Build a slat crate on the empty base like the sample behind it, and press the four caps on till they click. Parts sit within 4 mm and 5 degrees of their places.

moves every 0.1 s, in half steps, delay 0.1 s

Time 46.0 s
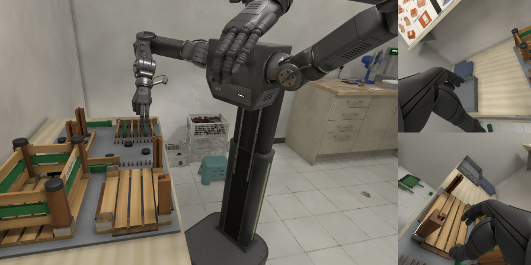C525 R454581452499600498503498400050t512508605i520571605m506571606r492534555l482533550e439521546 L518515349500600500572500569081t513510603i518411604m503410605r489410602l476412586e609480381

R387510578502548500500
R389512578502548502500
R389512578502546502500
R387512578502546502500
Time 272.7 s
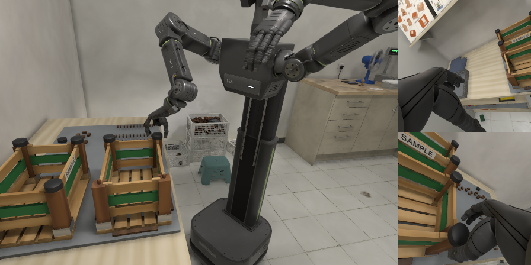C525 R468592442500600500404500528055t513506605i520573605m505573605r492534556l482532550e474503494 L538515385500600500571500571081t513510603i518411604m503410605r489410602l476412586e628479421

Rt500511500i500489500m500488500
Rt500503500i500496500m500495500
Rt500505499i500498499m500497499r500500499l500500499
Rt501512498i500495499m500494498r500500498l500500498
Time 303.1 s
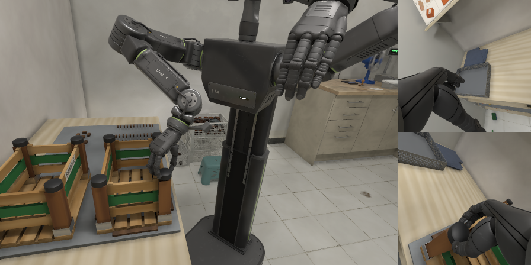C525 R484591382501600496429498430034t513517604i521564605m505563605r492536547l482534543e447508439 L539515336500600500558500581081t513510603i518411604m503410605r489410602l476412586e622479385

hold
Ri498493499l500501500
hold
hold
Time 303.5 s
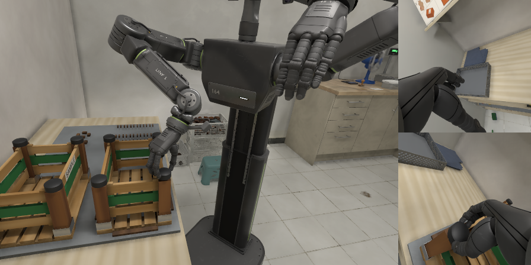C525 R483590382501600496429498430034t513517604i520564605m505563605r492536547l482535543e447508439 L539515336500600500558500581081t513510603i518411604m503410605r489410602l476412586e622479385

R500502502t503524493i498488497m500488496
R500504502t504536485i498481495m500482494
R498506502t505538483i498480494m500481493
R499508504t504539483i498479494m500480493
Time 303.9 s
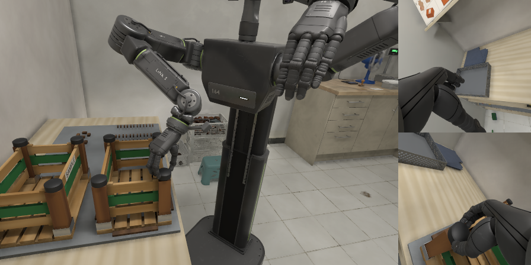C525 R483591382501600496429498430033t513518604i519563605m505563605r492536547l481535543e447509439 L539515336500600500558500581081t513510603i518411604m503410605r489410602l476412586e622479385

R499514504t504538483r500501500
R499522504m499480493
R499532504
R499538504
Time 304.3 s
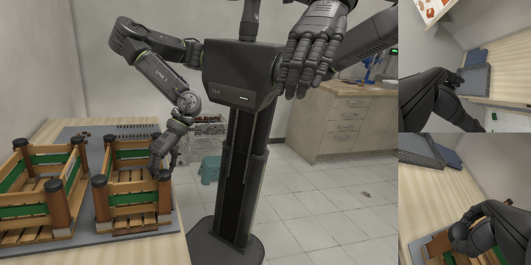C525 R483592382501600496429497430032t514519604i520563605m506563605r492536547l481535543e447510439 L539515336500600500558500581081t513510603i518411604m503410605r489410602l476412586e622479385

R498532502
R497528505
R497512505
R497498505
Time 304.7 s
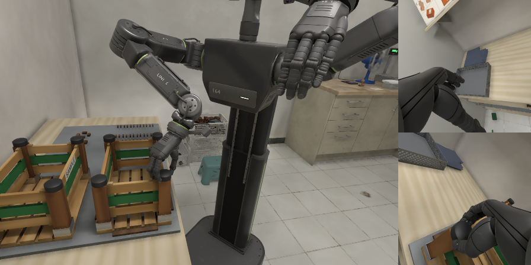C525 R484594382500600495429496430030t514520604i520562604m505562604r492536547l481535543e447512438 L539515336500600500558500581081t513510603i518411604m503410605r489410602l476412586e621479384

R497488505e499488504
R497480505e503480504
R499480504e501482504
R501482506t503531488i499485497m500484495r500500499l500500499
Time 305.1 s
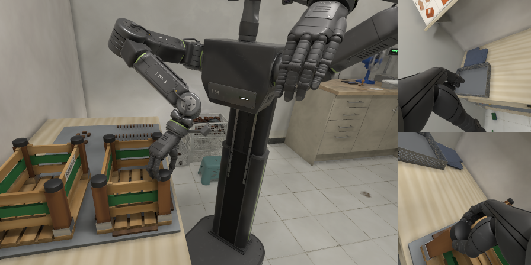C525 R483593382501600496429498430030t514520604i520562605m505562604r492536547l481535543e447510439 L538516335500600500558500581081t513510603i518411604m503410605r489410602l476412586e621479385

Rt502527491i499487498m500486496
R501496504
hold
hold
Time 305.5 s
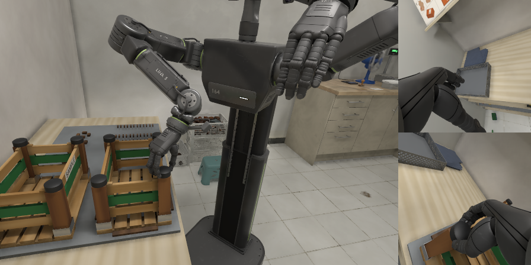C525 R483591382501600496429497430030t514519604i520562605m505562605r492536546l481535542e447508439 L539515336500600500558500581081t513510603i518411604m503410605r489410602l476412586e622479385

R501508504
R501514504t501521494i498490498m500489497
R501514504t500507498i499496499m500496499
Rt500499500i500501500m500501500
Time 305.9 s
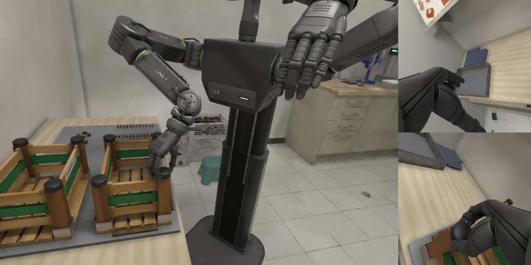C525 R483592382501600496429498430031t514519604i520562605m505562605r492536546l481535542e447509439 L539515336500600500558500581081t513510603i518411604m503410605r489410602l476412586e622479385

Rt500499500i500501500
Rt500499500i500502500m500502500
Rt500499500i500502500m500502500
Rt500494500i500506500m500506500r500499501l500500501
Rt500491500i500507500m500508500r500497503l500499503
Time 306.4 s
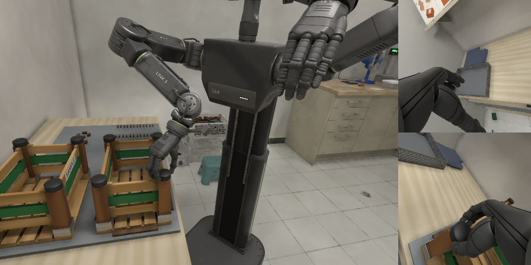C525 R484593382501600496429498430036t513516604i520565605m505565605r492536546l481535542e447510439 L539515336500600500558500581081t513510603i518411604m503410605r489410602l476412586e622479385

Rt499493500i500505500m500505500r500499504l501498505
Rt499497500i500501500m500501500r500499503l501499503
R499496504t500497500i500501500m501500500r500500506l501499504
R499478504t500494500i500505500m501504500l500499503
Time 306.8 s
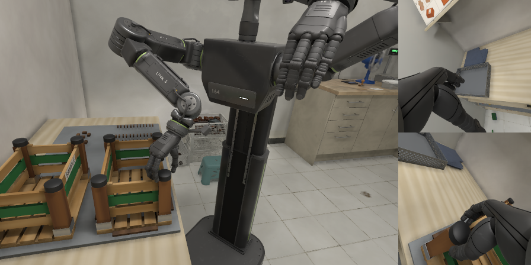C525 R483593382501600496429498430050t513509605i520571605m505571605r492534550l482534546e447510439 L539515336500600500558500581081t513510603i518411604m503410605r489410602l476412586e622479385

R501454506l500499503e502466510
R506428519m500504500e510430518
R514414538r500500501e514410528
R523414563e521396534
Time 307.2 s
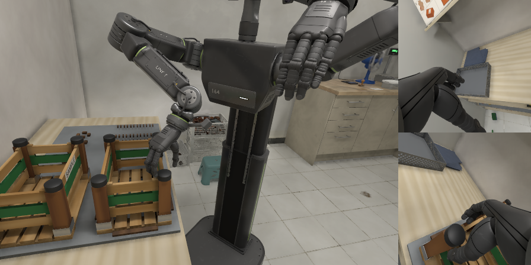C525 R484587383501600496429498430059t513504605i520575605m506575605r492534555l482533549e447505440 L539515335500600500558500581081t513510603i518411604m503410605r489410602l476412586e622479385

R529424584e530394539
R534432595e535396542
R532438600e538404547
R528446588e538416545
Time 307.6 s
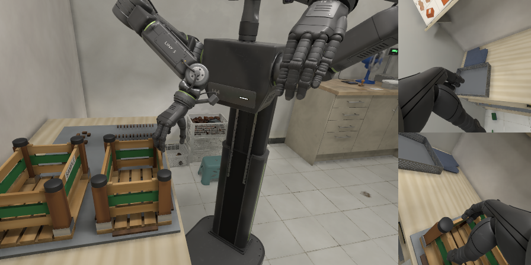C525 R488573394501600495429497430060t513503605i520576605m505575605r492534555l482533550e452487447 L539515336500600500558500581081t513510603i518411604m503410605r489410602l476412586e622479385

R523458573e531436541
R515474546
hold
hold
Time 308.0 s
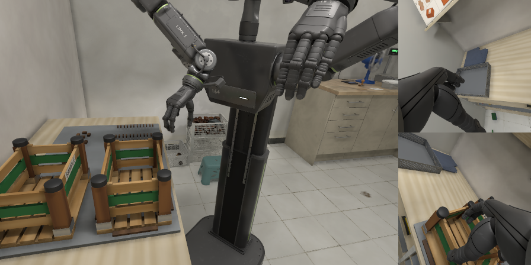C525 R492566407501600495429497430060t513503605i520576605m505575605r492534555l482533550e457475453 L539515336500600500558500581081t513510603i518411604m503410605r489410602l476412586e622479385

R499498504
hold
hold
hold
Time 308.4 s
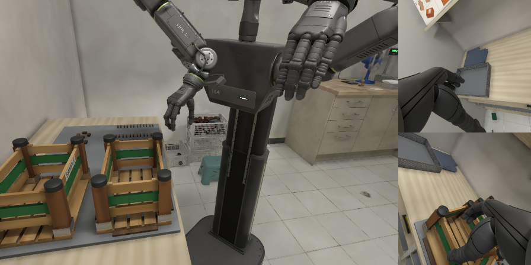C525 R492565407501600496429498430060t513503605i520576605m505575605r492534555l482533550e457475454 L539516335500600500558500581081t513510603i518411604m503410605r489410602l476412586e622479385

hold
hold
hold
hold
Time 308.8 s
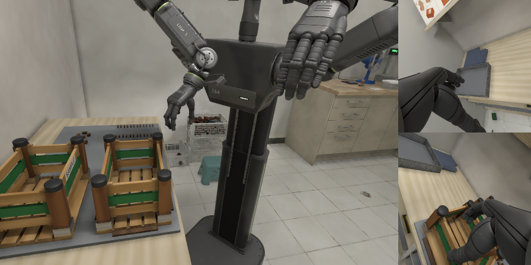C525 R493565408501600496429498430060t513503605i520576605m505575605r492534555l482533550e457475454 L539515336500600500558500581081t513510603i518411604m503410605r489410602l476412586e622479385

hold
hold
hold
hold
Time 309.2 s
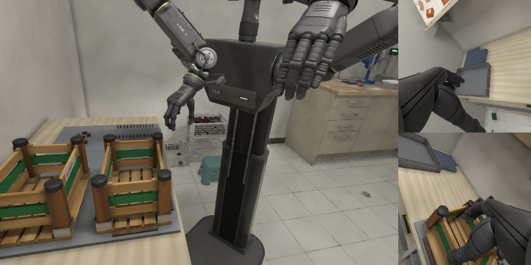C525 R493565407501600496429498430060t513503605i520576605m505575605r492534555l482533550e457475454 L539515336500600500558500581081t513510603i518411604m503410605r489410602l476412586e622479385

done
